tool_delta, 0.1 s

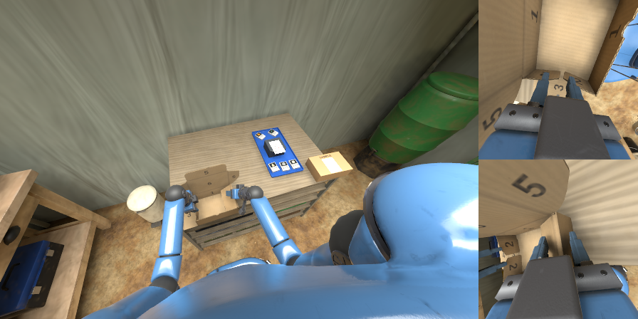R -42 825 409, -50 77 40, 87 42 27, 44. L -237 815 328, 10 98 17, 32 13 -94, 37. Base. Head -17 52. Camera 1691, 0 79 62, 100 0 0

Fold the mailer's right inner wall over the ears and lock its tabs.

R489505522473501484499 L496502512498499500502 B500500500
